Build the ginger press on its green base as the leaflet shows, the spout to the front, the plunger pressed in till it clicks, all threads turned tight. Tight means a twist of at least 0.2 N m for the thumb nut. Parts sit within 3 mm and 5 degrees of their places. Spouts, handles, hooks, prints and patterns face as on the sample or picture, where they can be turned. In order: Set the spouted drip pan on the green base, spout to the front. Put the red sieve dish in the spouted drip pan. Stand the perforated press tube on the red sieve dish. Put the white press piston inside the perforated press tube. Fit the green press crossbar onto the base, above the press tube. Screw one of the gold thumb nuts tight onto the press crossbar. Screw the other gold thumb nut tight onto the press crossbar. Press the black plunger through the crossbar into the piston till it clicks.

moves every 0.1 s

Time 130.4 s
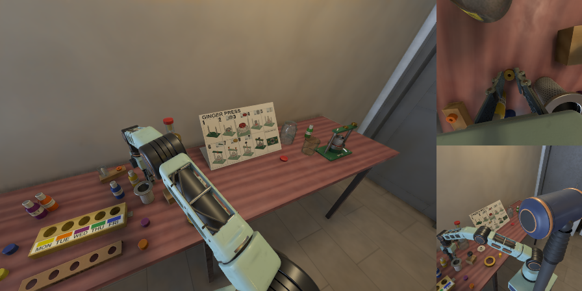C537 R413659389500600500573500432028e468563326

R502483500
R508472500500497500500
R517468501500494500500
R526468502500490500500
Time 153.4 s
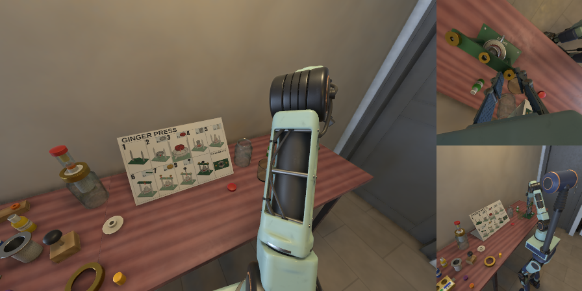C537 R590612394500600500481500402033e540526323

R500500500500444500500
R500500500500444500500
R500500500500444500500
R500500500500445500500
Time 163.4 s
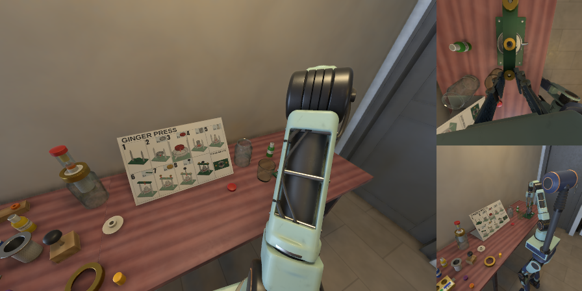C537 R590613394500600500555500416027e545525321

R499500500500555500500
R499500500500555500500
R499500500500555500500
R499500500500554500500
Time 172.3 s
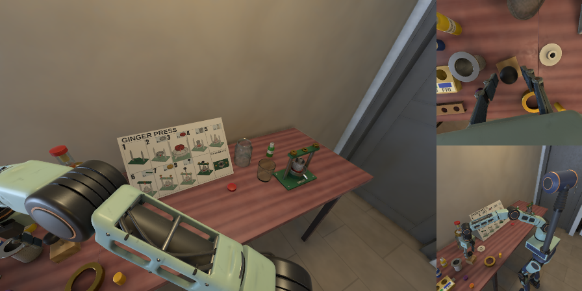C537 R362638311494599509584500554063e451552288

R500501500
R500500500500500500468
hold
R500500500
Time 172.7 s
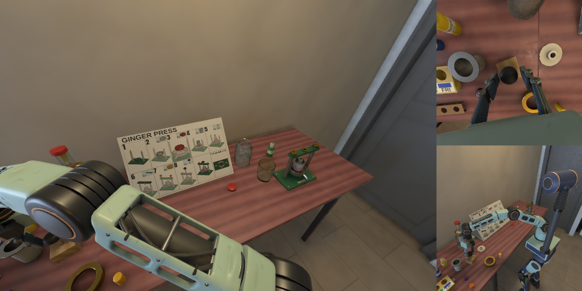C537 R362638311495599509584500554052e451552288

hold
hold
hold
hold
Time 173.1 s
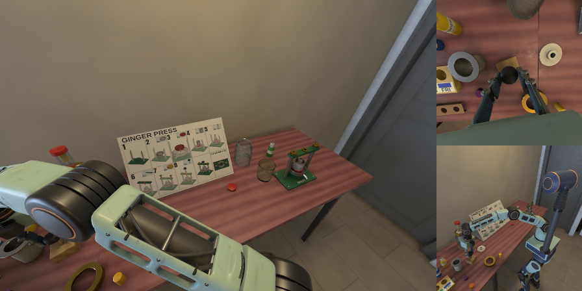C537 R362638311495599509584500554042e451552288

hold
hold
hold
R500493500
R500485500
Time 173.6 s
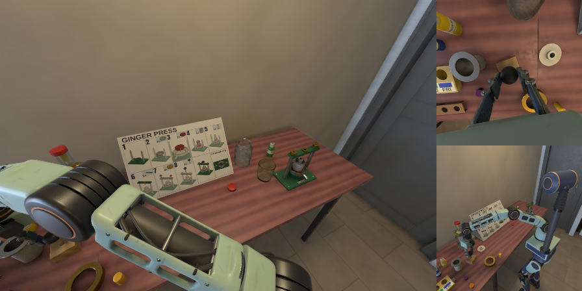C537 R362636311494599509584500554042e451552288

R500479500
R500478500
R501475501
R504473502
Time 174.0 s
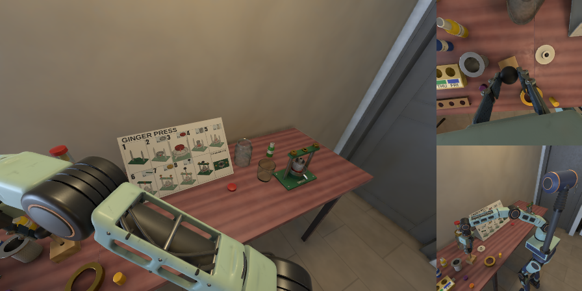C537 R363626311494599509584500554042e452550288

R513477508
R524482515500502500500
R536486523500504500500
R544489527500505500500
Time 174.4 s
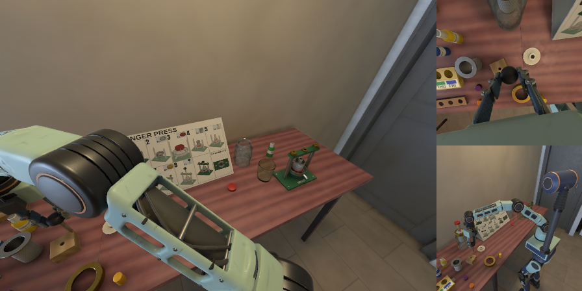C537 R372620317494599510586500552042e461538289

R547492530500506500500
R547492530500508499500
R547492529499509499500
R546492529500510499500
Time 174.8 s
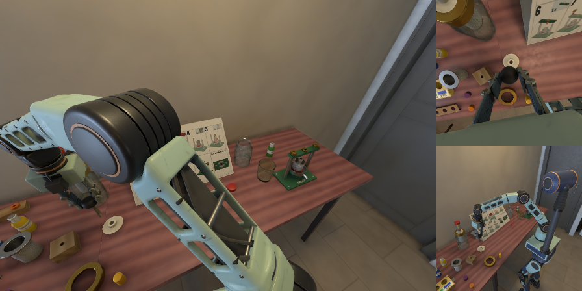C537 R395616332495599510591500540042e476525292

R547492529500510499500
R547492528500509499500
R547492527500509499500
R548491527500510500500
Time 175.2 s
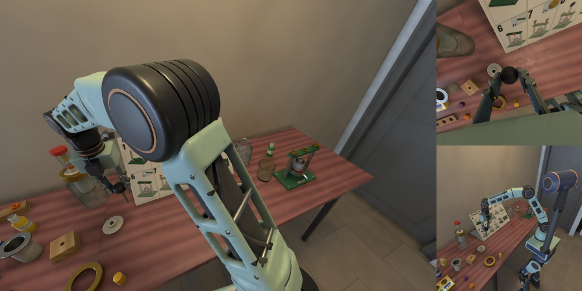C537 R415612344497599511596500527042e488518292

R548491526500510500500
R549491526500509499500
R548491525500509499500
R549491524500510499500
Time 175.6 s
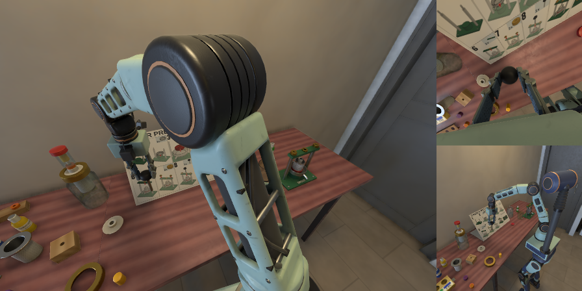C537 R436608355498599511599501513042e499512291

R550491524500510499500
R550490523500509499500
R549490522500509500500
R549490521500510500500
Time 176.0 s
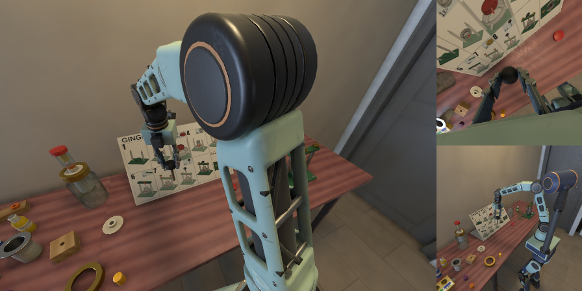C537 R455605363499599511600501501042e508509289

R551490521500510499500
R551490521500510499500
R550490520500509499500
R551489520500509499500
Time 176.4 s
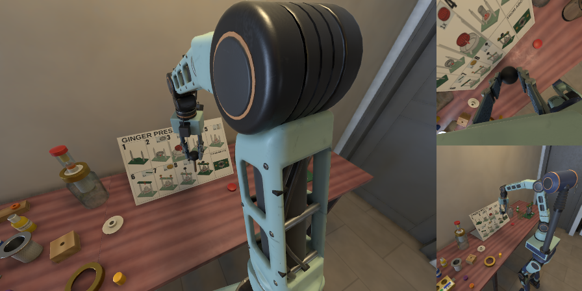C537 R477601372501599511599500486042e514508289

R551489519500510500500
R550490519500510500500
R551490518500509499500
R551491517500509499500
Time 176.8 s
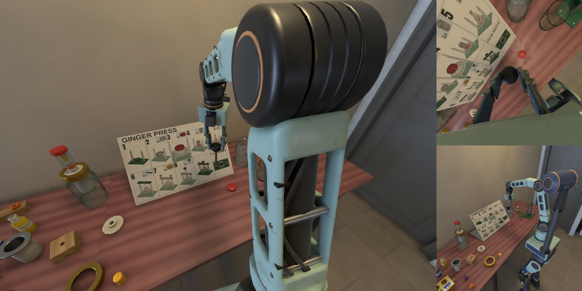C537 R502595381503599510596500471042e518508290

R551491517501510499500
R552491517501510499500
R552491516500509500500
R553491515500509500500
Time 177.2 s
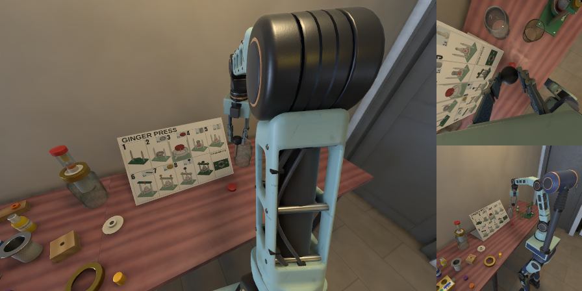C537 R522592388504599510591500459042e521509294

R554492514500510499500
R553493513500510499500
R553494512500509499500
R554494511501509500500
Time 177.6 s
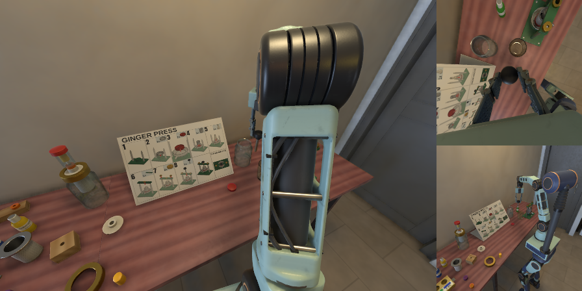C537 R548589394506599509583500445042e525511301

R554494510501510500500
R554494509500510499500
R554496507500509499500
R555497506501509500500
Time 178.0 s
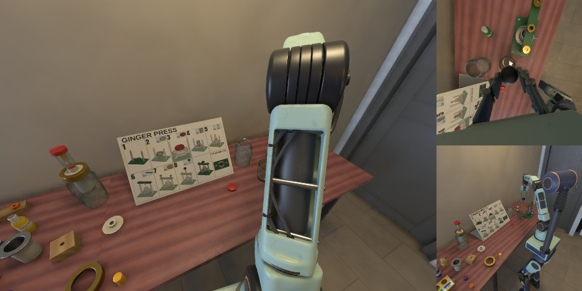C537 R571586397507599508575500433042e531515310

R556497505501508500500
R556497505500506499500
R553498505500504499500
R549498505500503499500
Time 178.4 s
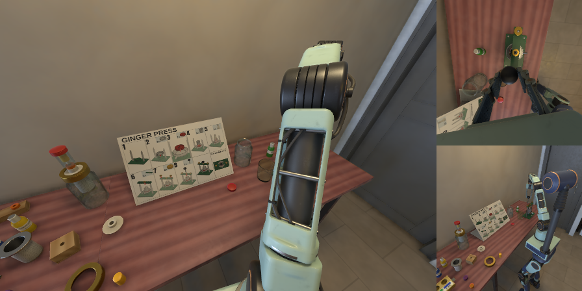C537 R595585399508599507569500427042e542523319

R541502504
R531508503
R517511502
R506510501
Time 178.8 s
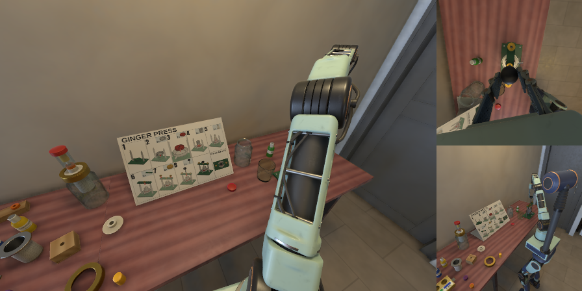C537 R606589401508599507568500427042e550529324

R500506500
hold
hold
hold
R500501500
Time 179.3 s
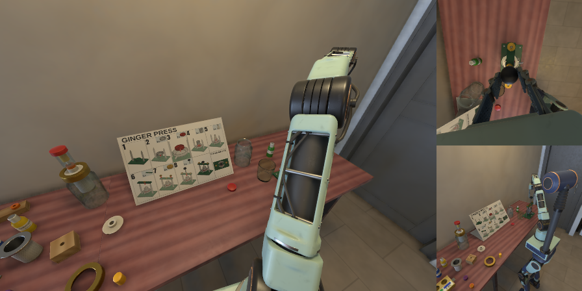C537 R606590401508599507568500427042e550529324

R501503500
R501505500
R500506500
R500505500
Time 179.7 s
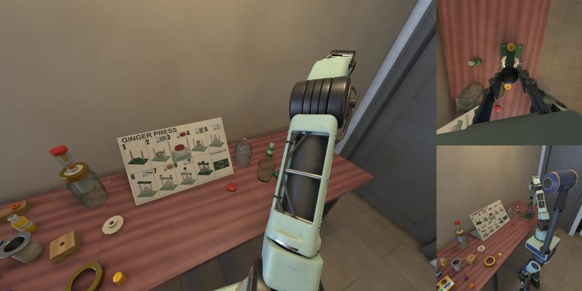C537 R607592401508599507568500427042e550529324

R500505500501501500500
R500504500
R500502500500500500500
hold
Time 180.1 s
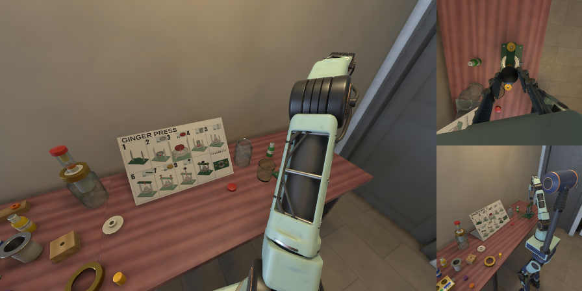C537 R607593401508599508568500426042e550529324

hold
hold
R500507500
R500515500
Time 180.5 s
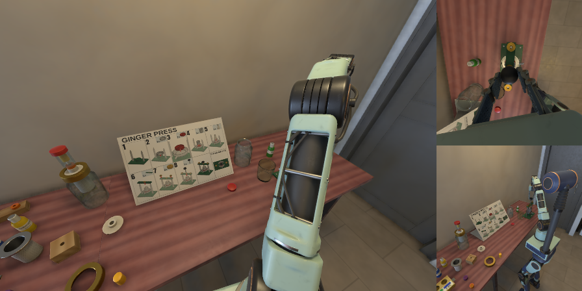C537 R607595401508599508568500426042e550529324

R499523500
R499524500
R500521500
R501516500
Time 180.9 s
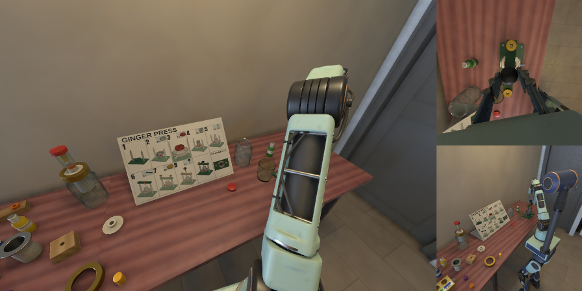C537 R606604401508599507568500426042e549529324

R500508500
R500502500
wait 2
R500500500
R500502500
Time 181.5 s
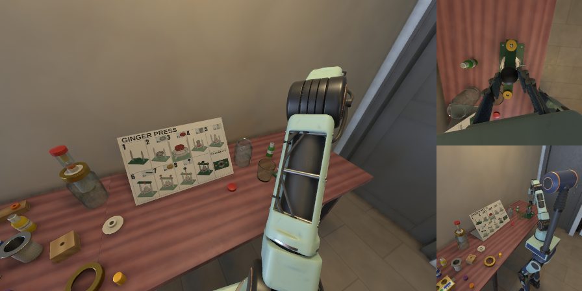C537 R607606401508599508568500426042e549529325

R500504500
R500505500
R500505500
R500505500
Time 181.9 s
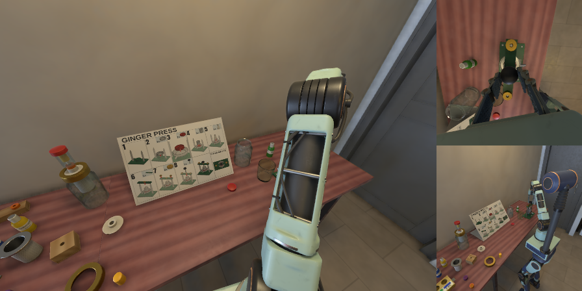C537 R607608401508599507568500426042e549530325

R500505500
R500505500
R500507500
R500509500
